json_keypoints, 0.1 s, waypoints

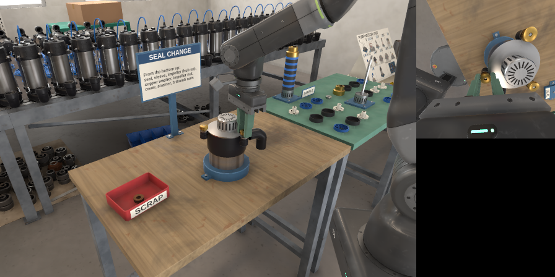R 408 -230 161, 0 0 -100, 58 -82 0, 22. Camera 400 492 534, 13 -86 -49, -99 -15 -1
{"arm": {"points": [408.2, -229.6, 280.9, 396.3, -212.9, 160.8, 420.6, -247.2, 160.9]}}

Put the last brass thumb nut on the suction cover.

{"arm": {"points": [408.6, -230.4, 280.3, 409.5, -219.8, 160.3, 407.6, -239.9, 160.3]}}
